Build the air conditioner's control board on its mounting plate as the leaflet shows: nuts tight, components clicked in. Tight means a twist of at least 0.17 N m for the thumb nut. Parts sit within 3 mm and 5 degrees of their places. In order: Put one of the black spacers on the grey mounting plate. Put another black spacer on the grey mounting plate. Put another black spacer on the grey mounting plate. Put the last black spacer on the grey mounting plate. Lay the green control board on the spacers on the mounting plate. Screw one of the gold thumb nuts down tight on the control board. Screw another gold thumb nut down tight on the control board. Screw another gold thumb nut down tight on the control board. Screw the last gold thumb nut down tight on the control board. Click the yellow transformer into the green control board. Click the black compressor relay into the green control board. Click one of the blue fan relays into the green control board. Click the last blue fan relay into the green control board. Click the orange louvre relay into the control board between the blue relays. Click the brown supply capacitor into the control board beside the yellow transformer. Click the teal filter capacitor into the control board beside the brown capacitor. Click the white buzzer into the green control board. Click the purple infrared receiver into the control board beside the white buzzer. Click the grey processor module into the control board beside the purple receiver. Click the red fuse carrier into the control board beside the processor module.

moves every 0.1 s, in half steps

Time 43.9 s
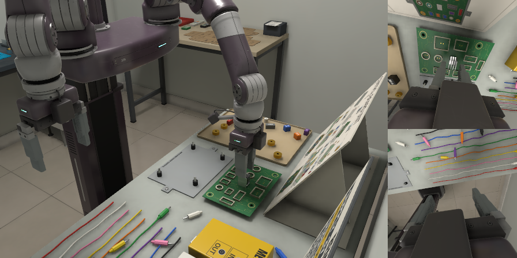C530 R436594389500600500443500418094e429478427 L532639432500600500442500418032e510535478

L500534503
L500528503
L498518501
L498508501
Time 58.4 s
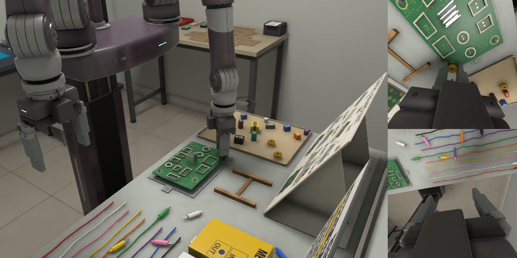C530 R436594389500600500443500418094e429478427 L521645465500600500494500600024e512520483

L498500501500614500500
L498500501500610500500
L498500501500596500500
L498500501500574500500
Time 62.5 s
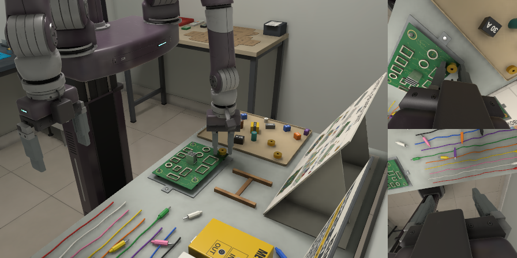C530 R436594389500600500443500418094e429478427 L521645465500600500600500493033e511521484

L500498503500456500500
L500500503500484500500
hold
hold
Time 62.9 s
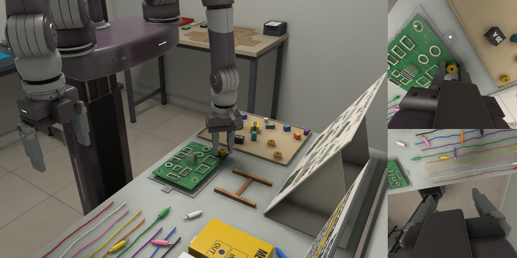C530 R436594389500600500443500418094e429478427 L521645465500600501599500514033e512520483

L498498501497530500486
L498498501498562501500
L500498503500590500500
L500498503500608500500
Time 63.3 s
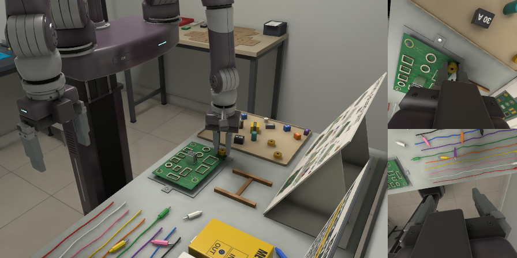C530 R436594389500600500443500418094e429478427 L520645465500600500593500464024e511520483

L500498503500616500500
L501498502499618498500
L501498502499618498500
L501498502500618500500
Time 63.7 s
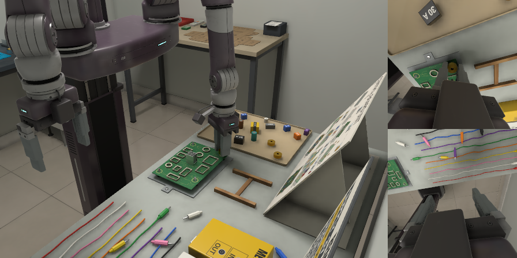C530 R436594389500600500443500418094e429478427 L520645465500600500533500405024e511520483

L501498502500618500500
L501498502499618498500
L501498502499618498500
L500498500500620500500
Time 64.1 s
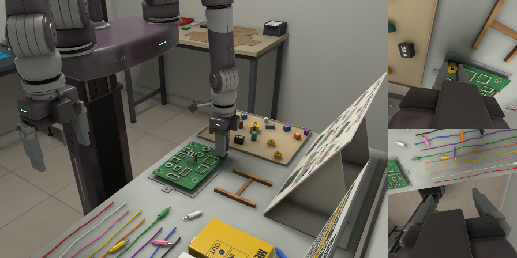C530 R436594389500600500443500418094e429478427 L520645466500600500449500414024e511520483

L500498500500618500500
L500498500499618498500
L500498500499618498500
L500498500499618498500
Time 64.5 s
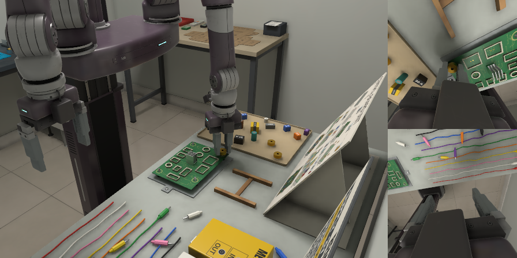C530 R436594389500600500443500418094e429478427 L520645466500600500401500484024e511521484

L500498500500620500500
L500498500500620500500
L500498500499618498500
L498498501499618498500
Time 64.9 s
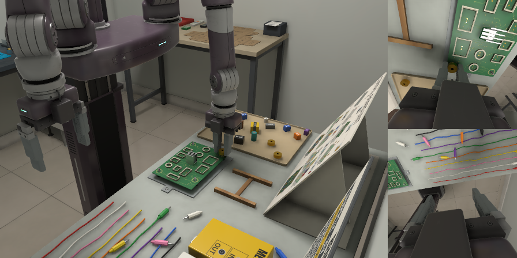C530 R436594389500600500443500418094e429478427 L520645466500600501418500557024e511521484

L498498501500618500500
L498498501498618501500
L498498501498618501500
L498498501500618500500
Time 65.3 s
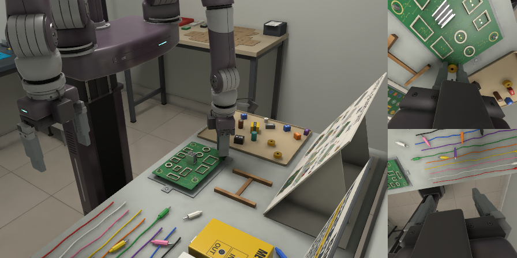C530 R436594389500600500443500418094e429478427 L521645465500600501502500600024e511521484

L498498501499618498500
L498498501500616500500
L498498501500600500500
L498498501498576501500
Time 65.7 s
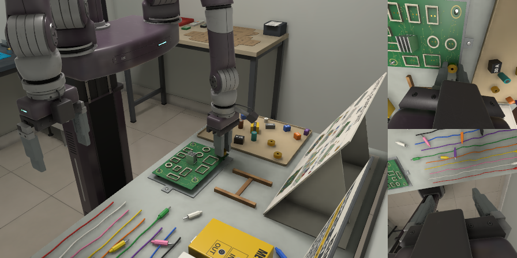C530 R436594389500600500443500418094e429478427 L520645465500600501572499570024e511521484

L500498503498544501500
hold
hold
hold
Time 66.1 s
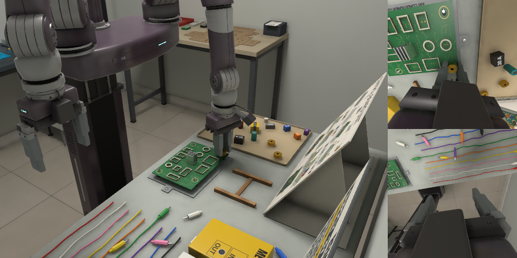C530 R436594389500600500443500418094e429478427 L520645465500600500580500560024e511521484

L500498503500480500510
Re500502500 L500498503500456500500e503498493
L498498501500426500500
L500500503500404500500
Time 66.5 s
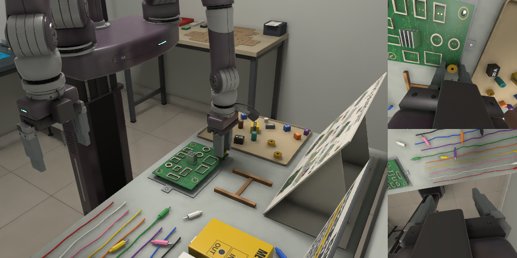C530 R436594389500600500443500418094e429478428 L520645465500600500558500581034e511520483

L500500503500390500500
L500498503500382500500
L498498501500380500500
L498498501500378500500
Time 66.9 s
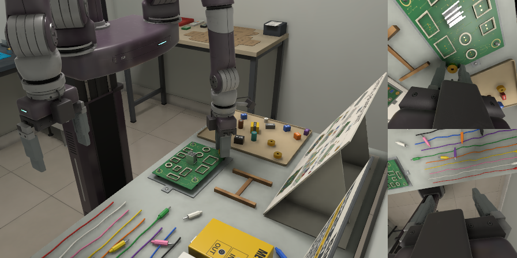C530 R436594389500600500443500418094e429478428 L520645465500600500467500594034e511521483

L500498503500378500500
L500498503500380500500
L500498503500380500500
L500498503500378500500
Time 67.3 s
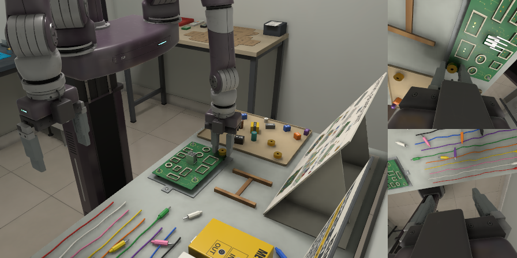C530 R436594389500600500443500418094e429478428 L520645465500600500410500543034e511521483

L501498502500380500500
L500498500500380500500
L498500501500380500500
L500500503500378500500
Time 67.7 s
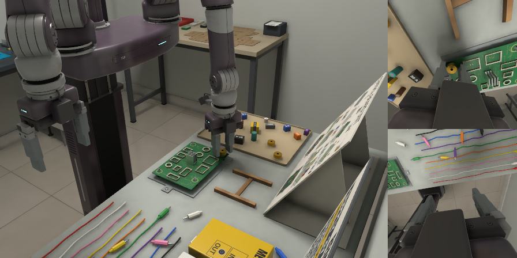C530 R436594389500600500443500418094e429478428 L520645465500600501415500447034e511521483

L501498504497378500500
L500498503497380500500
L500498503500380500500
L500498503501380502500
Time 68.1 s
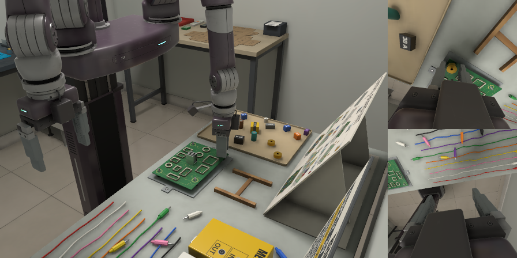C530 R436594389500600500443500418094e429478428 L520645465500600500477500403034e511521483

L500498503500380500500
L500500503500380500500
L500498503498378501500
L500498503498378501500
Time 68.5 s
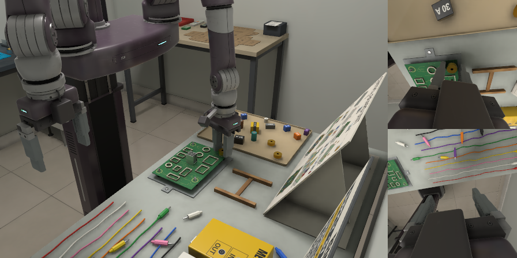C530 R436594389500600500443500418094e429478428 L520645465500600500570500428034e511521484

L500498503500380500500
L500498503500384500500
L498498501499400498500
L500498503499422498500
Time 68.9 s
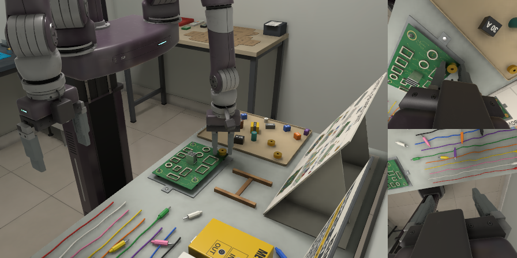C530 R436594389500600500443500418094e429478428 L520645465500600500600500499034e511521484

L500498503500454500500
hold
hold
hold
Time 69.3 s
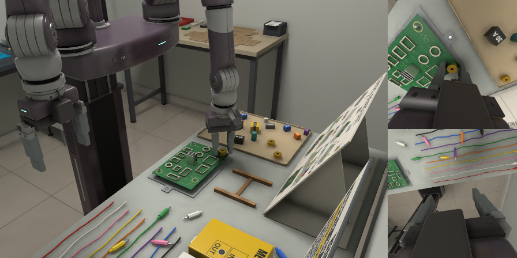C530 R436594389500600500443500418094e429478428 L520645466500600500599500512034e511521484

L501500502500530500485
L501500502500562500500
L501498502500588500500
L501498502500606500500
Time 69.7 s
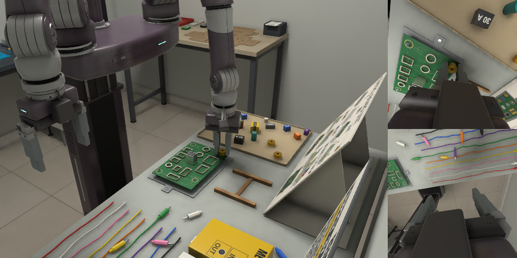C530 R436594389500600500443500418094e429478428 L520645466500600501593500464023e511521484

L501498502499616498500
L500498500499618498500
L500498500500618500500
L500498500500618500500
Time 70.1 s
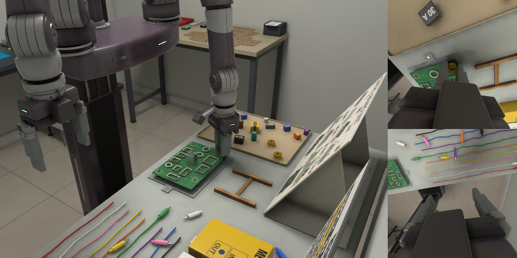C530 R436594389500600500443500418094e429478428 L520645465500600500532500405023e511521484

L500498500500618500500
L500498500500618500500
L500498500500618500500
L500498500500618500500
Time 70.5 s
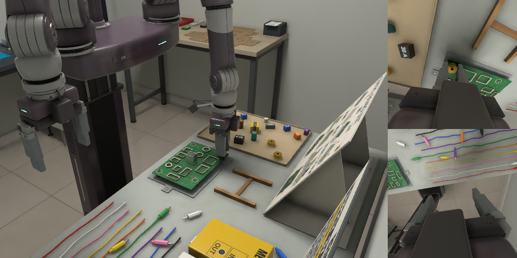C530 R436594389500600500443500418094e429478428 L520645465500600500448500414023e511521484

L500500500500618500500
L500500500500618500500
L498500501499618498500
L498500501499618498500
